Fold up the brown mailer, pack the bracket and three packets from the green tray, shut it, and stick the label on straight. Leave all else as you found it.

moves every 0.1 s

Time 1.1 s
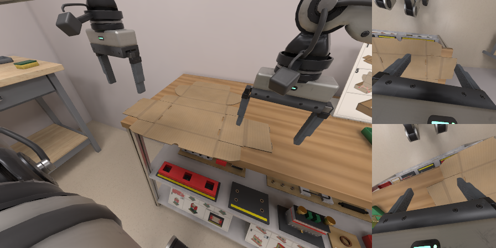C540 R544552309500600500415500552110e593508257 L456538341500600500414501552110e398497300 E532539

hold
R500497500 L500497500
R500491500e500491500 L500491500e500491500
R500483500e500482500 L500483500e500482500
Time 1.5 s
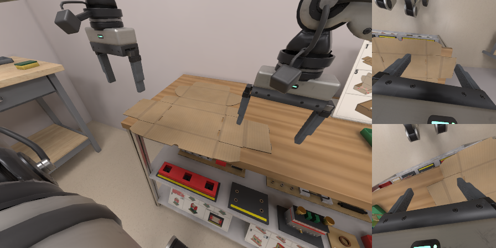C540 R544551309500600500415500552110e592509257 L456537341500600500414501552110e398498300 E532539

R500476500e500477500 L500476500e500477500
R500473500e499476500 L500473500e501476499
R500476500e499478500 L500476500e501477500
R500479500e500479500 L500479500e500479500
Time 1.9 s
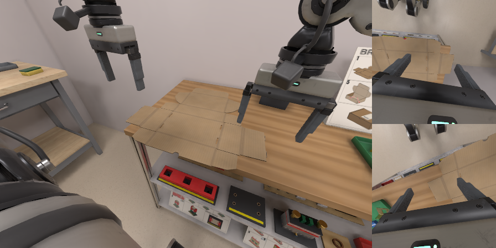C540 R544550309500600500415500552110e592508257 L456536341501600500414501552110e398497300 E532539

R500481500e500480500 L500482500e500480500
R500486500e501482500 L500486500e499483501
R500494500
hold
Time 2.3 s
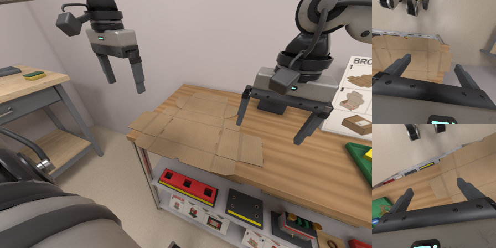C540 R544552309500600500415500552110e593508257 L456538341500600500414501552110e398496300 E532539

hold
hold
hold
E497500
E481500
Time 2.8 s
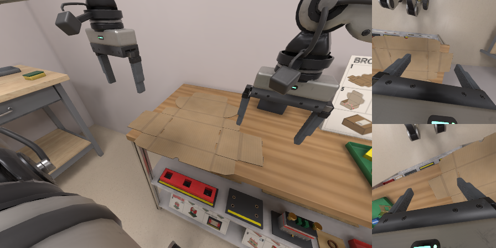C540 R544551309500600500415500552110e592508257 L456538341500600500414501552110e398496300 E531539

E452501
E418501
E388502
E369502
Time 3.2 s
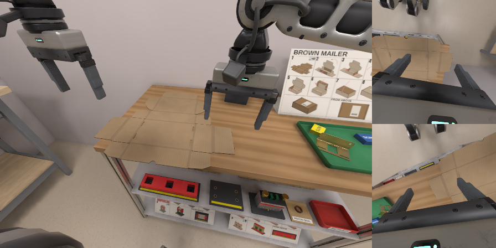C540 R520551319500600500403500526110e581508283 L427538325501600500403501525110e382496269 E515539

E365502
E376502
E401502
E437501
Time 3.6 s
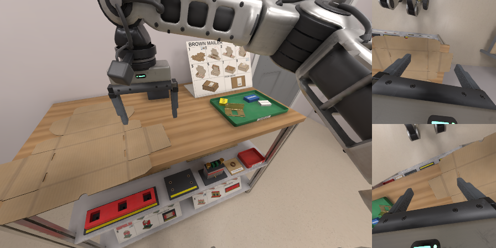C541 R471551318500600500404500473110e542507319 L388537275501600500404501472110e379496204 E484540

hold
hold
hold
hold
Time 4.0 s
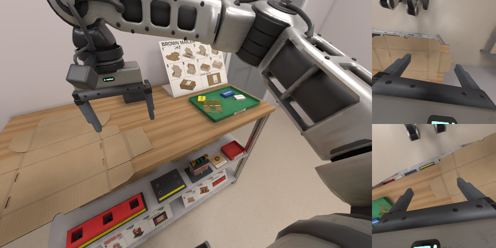C541 R462551314500600500407500462110e532507323 L384537262501600500408501462110e383496191 E478540

hold
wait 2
B502500507
B507500522
R499500500 B512500540
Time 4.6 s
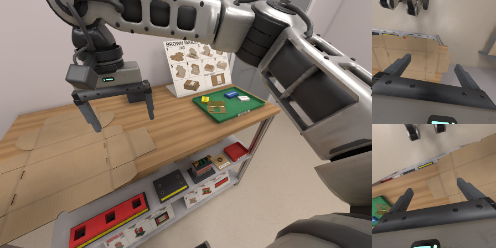C541 R462551315500600500407500462110e532507323 L384537262500600500408500461110e383496192 E478540

L499501500 B516501555
L499500499 B519501563
R499500499 B520501565
B519501561
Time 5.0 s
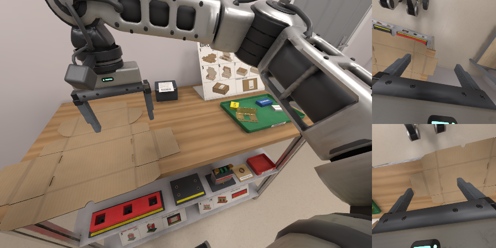C541 R461551314500600500407500462110e535507321 L384537262501600500408501462110e382496193 E478540

B515501552
B511501538
B506500520
L501500501
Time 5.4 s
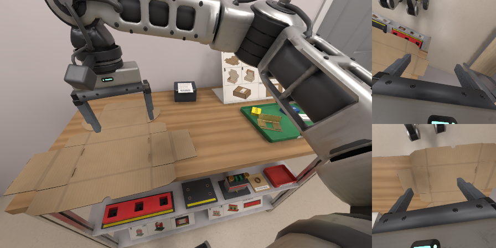C541 R462551314500600500407500462110e532507323 L384538262501600500408501462110e383497191 E478540

R502500501
hold
R500500500 L500500500
hold
hold
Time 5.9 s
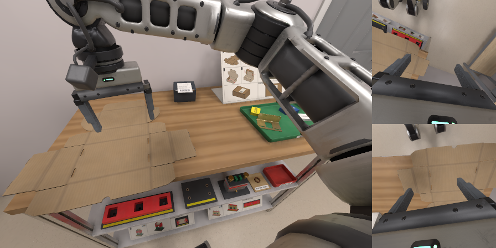C541 R462551314500600500407500462110e532507323 L384537262501600500408501461110e383496191 E478540

hold
L499500501
L497500502502499500500
L495501505504498501500
L493502507506497502500e500503495
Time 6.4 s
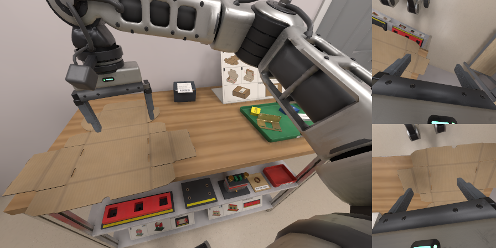C541 R462551314500600500407500462110e532507323 L384537263500600502408501461110e382497191 E478540

L491501510508497502500e500504494
L488500512511497502500e499506493
L485500514513496502500e499508492
L483500516514495503500e499509492
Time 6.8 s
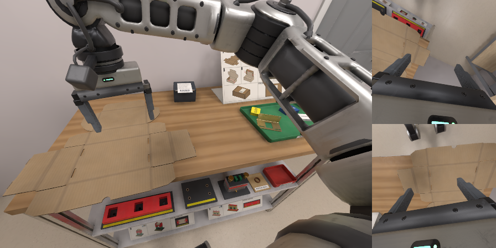C541 R462551314500600500407500462110e532507323 L378538269497598518410505456110e382499188 E478540

L481498519516495504500e498511492
L479496521518495504500e498512491
L477494522519495505500e497514492
L475491524521495505500e497516492
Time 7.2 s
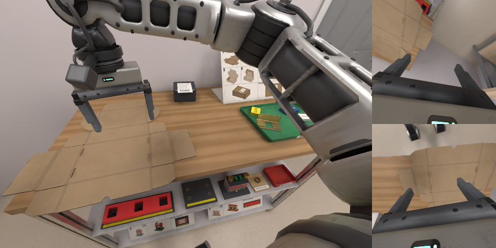C541 R462551314500600500407500462110e532507323 L371537276490592538413511452110e381504185 E478540

L475488526523495505500e497517492
L476485526524496506500e497518493
L477481527525497507500e496519495
L479477528526499507500e495521498
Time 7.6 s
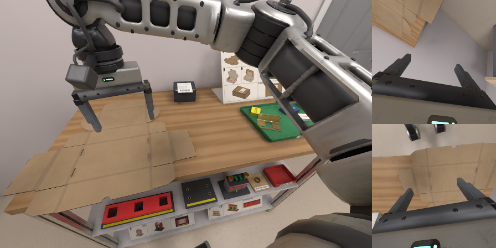C541 R462551314500600500407500462110e532507323 L359530288479569569415522452110e380512182 E478540

L483473528527500508500
L488470528528501508500
L494469529528504508500
L500471531527506508500
